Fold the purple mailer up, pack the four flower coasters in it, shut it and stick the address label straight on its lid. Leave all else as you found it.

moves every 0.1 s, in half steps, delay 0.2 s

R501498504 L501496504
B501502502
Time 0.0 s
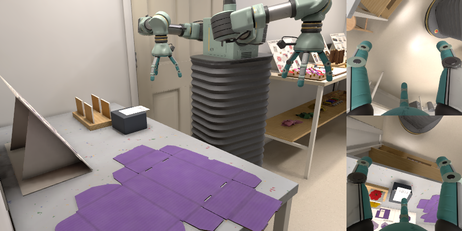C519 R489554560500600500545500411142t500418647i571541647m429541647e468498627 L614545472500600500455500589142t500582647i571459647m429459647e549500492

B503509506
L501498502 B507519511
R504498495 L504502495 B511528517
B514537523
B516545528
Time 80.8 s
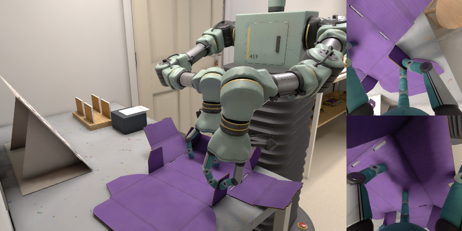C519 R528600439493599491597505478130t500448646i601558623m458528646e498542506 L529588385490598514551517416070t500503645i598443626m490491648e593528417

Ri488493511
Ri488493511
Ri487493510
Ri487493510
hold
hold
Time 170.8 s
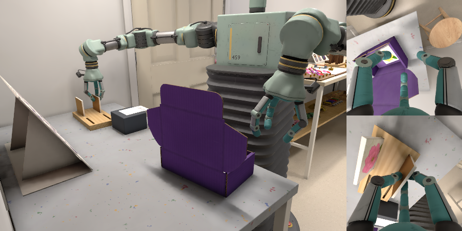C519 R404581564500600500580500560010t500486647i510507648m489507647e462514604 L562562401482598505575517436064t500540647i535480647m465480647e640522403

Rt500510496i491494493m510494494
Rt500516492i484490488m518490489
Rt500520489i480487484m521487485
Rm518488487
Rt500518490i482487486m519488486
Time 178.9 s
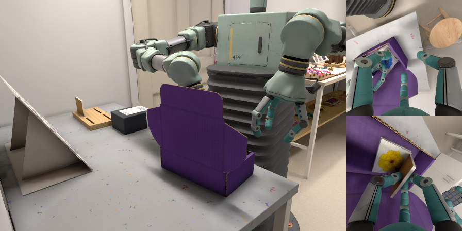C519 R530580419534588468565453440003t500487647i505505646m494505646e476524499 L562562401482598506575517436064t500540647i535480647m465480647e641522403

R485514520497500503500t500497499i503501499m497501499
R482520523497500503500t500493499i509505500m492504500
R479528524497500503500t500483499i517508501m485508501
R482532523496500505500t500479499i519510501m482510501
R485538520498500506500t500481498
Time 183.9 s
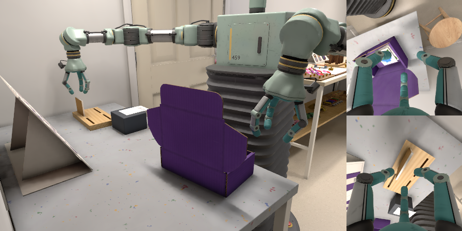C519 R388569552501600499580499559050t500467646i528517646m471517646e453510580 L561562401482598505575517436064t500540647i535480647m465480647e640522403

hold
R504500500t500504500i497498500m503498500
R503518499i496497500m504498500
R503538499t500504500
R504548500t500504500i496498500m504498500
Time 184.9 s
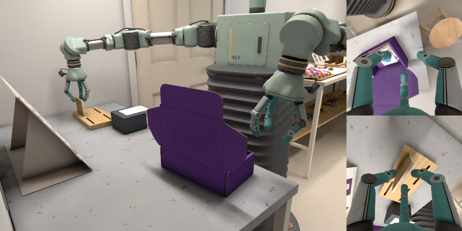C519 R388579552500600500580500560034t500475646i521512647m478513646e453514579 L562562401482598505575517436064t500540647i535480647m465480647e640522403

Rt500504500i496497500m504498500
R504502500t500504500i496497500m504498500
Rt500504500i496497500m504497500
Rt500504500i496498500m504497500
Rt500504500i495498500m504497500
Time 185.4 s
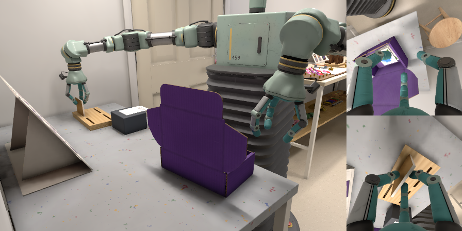C519 R388581552500600500580500560022t500481646i516509647m483510646e453515579 L562562401482598505575517436064t500540647i535480647m465480647e640522403

Rt500504500i495498500m504498500
Rt500504500i495497500m504498500
Rt500504500i495497500m504498500
Rt500499500i495496499m504497500
Ri494496499m500499500
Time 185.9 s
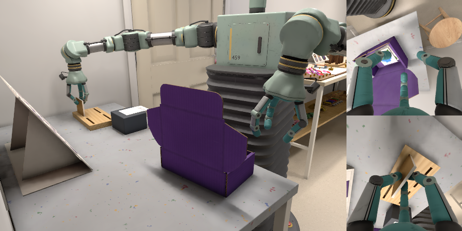C519 R388581552500600500580500560010t500486647i510507647m488507647e453515579 L562562401482598505575517436064t500540647i535480647m465480647e640522403

Rt500505498i495496497m504497498
Rt500513495i488492492m511493493
Rt500519491i482488485m519489487
R504496500t500519490i481487484m519488486
R507494499i481486485
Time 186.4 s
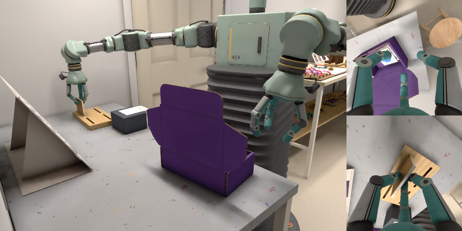C519 R388582552500600500580500560004t500487647i505505646m492505646e453515579 L562562401482598505575517436064t500540647i535480647m465480647e640522403

R507494499
Ri482487486
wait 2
R504488500
R504478500
R504462500
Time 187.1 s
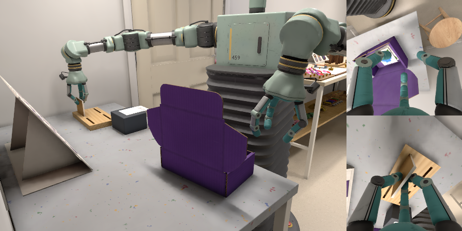C519 R389581551500600500580500560002t500487647i504505646m493505645e453515580 L562562401482598505575517436064t500540647i535480647m465480647e641522403

R504446502
R504428502
R508416497500502500500
R528412473501514498500e500462496
R554420446502524494500e501460498
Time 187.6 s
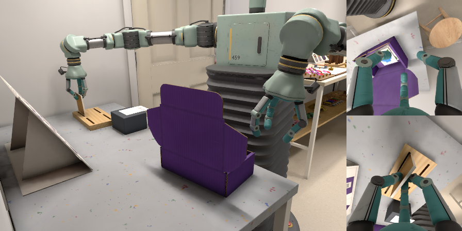C519 R388574551500600500580500560002t500487647i504505646m493505645e453512581 L562562401482598505575517436064t500540647i535480647m465480647e641522403

R577438421502530494500
R591458409502530494500i483487487m518489487
R600474402502528496500
R603482401503526497500
R605486402503524497500
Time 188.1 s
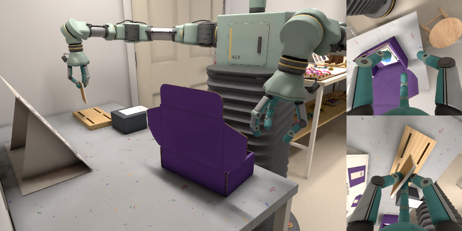C519 R399559540502600501588498547002t500487647i504505646m493505645e454505583 L562562401482598506575517436064t500540647i535480647m465480647e641522403

R605490402502524496500
R605492402502524496500
R604494404499524497500e492482451
R606494405501524498500e493476443
R605494407499524497500
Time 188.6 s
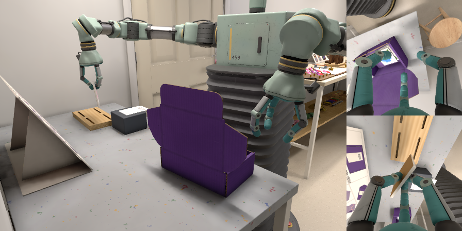C519 R423557516505600502596495528002t500487647i504505646m493505645e453502577 L562562401482598506575517436064t500540647i535480647m465480647e640522403

R607496407500524496500
R606496409500524496500
R608496410500524496500
R607496412498526495500
R607496412498526495500
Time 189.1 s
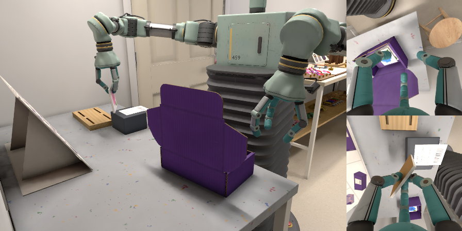C519 R444556498506600502599493512002t500487647i504505646m493505645e452498567 L562562401482598506575517436064t500540647i535480647m465480647e640522403

R607496412498526495500t500519489i484487487
R609494413496526494500
R609494413496528494500e518478408
R609492413495530491500e522478408
R606492414495530491500
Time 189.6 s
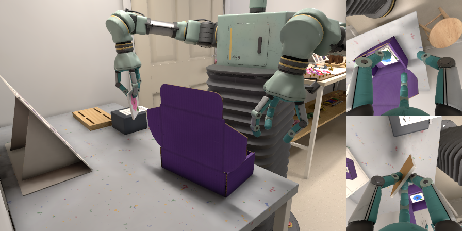C519 R467556478510600499599490492002t500488647i504505646m493505645e453494549 L562562401482598506575517436064t500540647i535480647m465480647e641522403

R606492414493530491500
R606492416493530491500
R608490414494530489500
R606488414493530486500
R606488414493530486500
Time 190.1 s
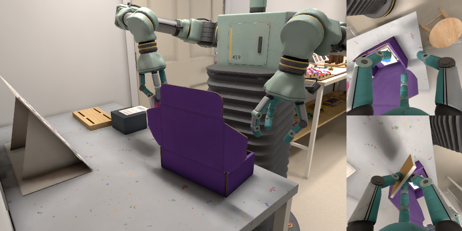C519 R493555456515598492593483469002t500488646i504505646m493505645e461489525 L562562401482598506575517436064t500540647i535480647m465480647e641522403

R603490412492532484500
R603496412492532484500
R599502411490534483500e554508420
R594520413492534484500i485487488e555518423
R584534420493532484500e553530429
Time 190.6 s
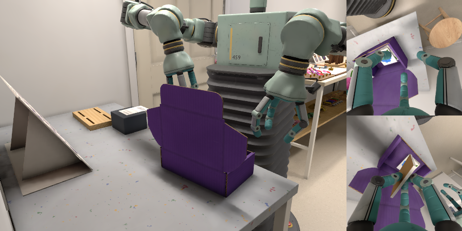C519 R514554438522596484583473451002t500488646i504505646m493505645e469488510 L562562401482598506575517436064t500540647i535480647m465480647e641522403

R556534447496522488500e535534452
R527518476496512494500e515522478
R503502497e502510496
Re501502498
hold
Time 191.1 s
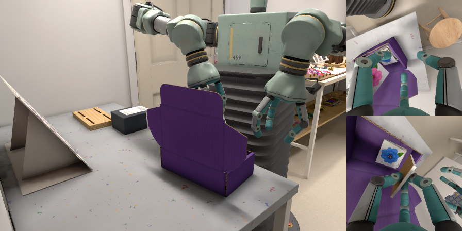C519 R530560422528593475568463437002t500488646i504505646m493505645e478492497 L562563401482598506575517436064t500540647i535480647m465480647e640522403

hold
R499534491494500493500
R499570482489500489500
R499590482488500487500
R500576489489500489500
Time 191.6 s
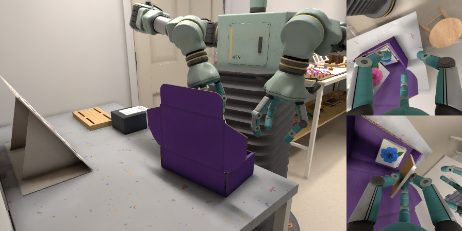C519 R530562421529592473567460437002t500488646i504505646m493505645e477497497 L562562401482598506575517436064t500540647i535480647m465480647e641522403

R502554496
R504536502
R503520503
R500512504
R498506504498500499500
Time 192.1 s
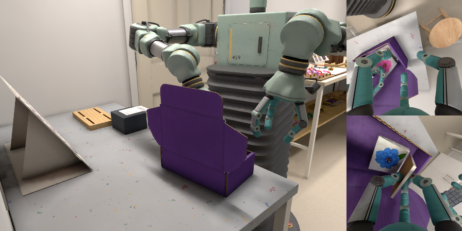C519 R530577419534588468564453440002t500488646i504505646m493505645e476509497 L562562401482598506575517436064t500540647i535480647m465480647e641522403

hold
hold
hold
hold
Rt500520489i486487489
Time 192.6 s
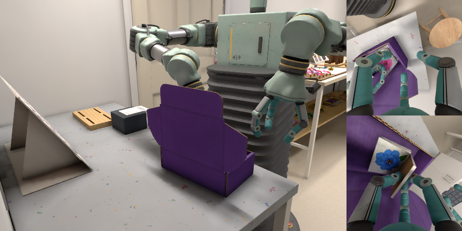C519 R530578419535588468564453440002t500488646i504505646m493505645e476510498 L562562401482598506575517436064t500540647i535480647m465480647e641522403

hold
R498496506
hold
hold
hold
R498498506t500517490i487489491m515490489
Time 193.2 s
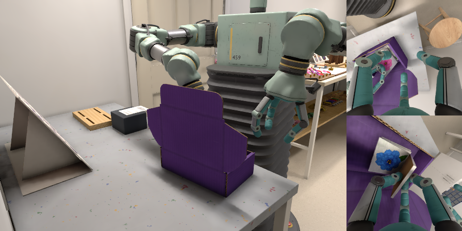C519 R530578419535588468564453440002t500488647i505505646m494505645e476510498 L562562401482598506575517436064t500540647i535480647m465480647e641522403

R494500509t500507497i495495497m507496496
R490502513499500502500t500499500i501500500m499500500
R487506516497500503500t500498500i501501500m498501500
R484512519496500505500t500497500i503501500m497501500
R483520521496500505500t500497499i503502499m497502499
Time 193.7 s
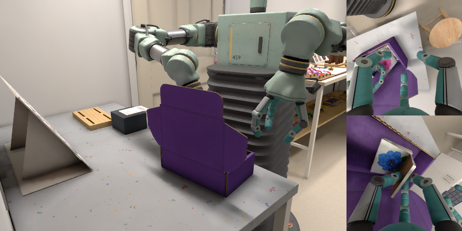C519 R529579420534588468565453440005t500486647i506506647m492506646e475510499 L562563401482598506575517436064t500540647i535480647m465480647e641522403

R482528523496500505500t500491499i512506500m491505500
R482534523t500483499i519509500m483509501
R485538520496500505500t500478499i519509501m483509502
R487538516498500506500t500482498m488506501
R490530515503500510500t500488498e504504495
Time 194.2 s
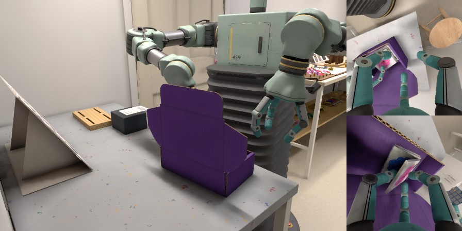C519 R524586424531588465566453441041t500467646i522514646m478514646e471513503 L562562401482598506575517436064t500540647i535480647m465480647e641522403

R490520515508500512500t500495499
R487508516510502513500t500503501
R488496514512502513500t500509502m499500500
R495468511512502513500t500510502
R506442507514500514500t500507501
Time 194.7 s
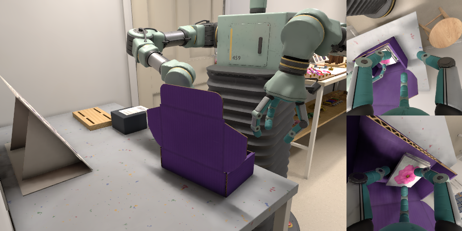C519 R521590427524592469569462439054t500460646i528517647m472517647e472512502 L562563401482598506575517436064t500540647i535480647m465480647e641522403

R514420502514502514500t500503500
R515420500514502514500
R513442501
R506470502505500504500
hold
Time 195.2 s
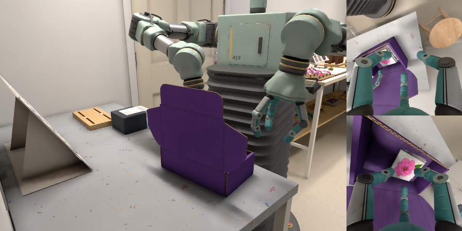C519 R523577427514597478572475435050t500467647i528517647m471516647e478497496 L562562401482598506575517436064t500540647i535480647m465480647e641522403

hold
hold
R479476530492490503500t500496500i504502500m496502500 Lt500504500i503498500m497499500
R458460561484480507500t500489500i510505500m491506500 Lm497498500
R432464589475472509500m491505500 Li503498500
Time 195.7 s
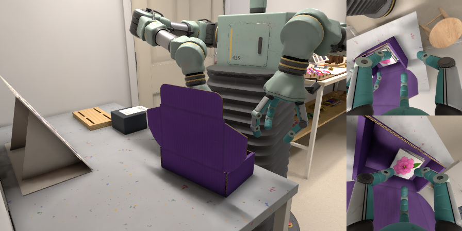C519 R523576428514597478573475436051t500466647i529517647m471517647e478496497 L562563401482598506575517436065t500540647i535480647m465480647e640522403

R420488601473468508500 Li502499500
R411504602475468509500
R406506598478468511500
R400496587487468510500
R392486575497470507500
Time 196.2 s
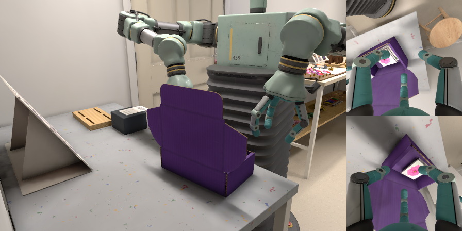C519 R508572446513592464585471457071t500456647i538522647m462522647e462497519 L562562401482598506575517436071t500544647i538478647m463478647e640522403

R384474557512476503500
R378468541525480497500
R374468529533486492500
R372476522537490489500
R372486522532492489500e508494471
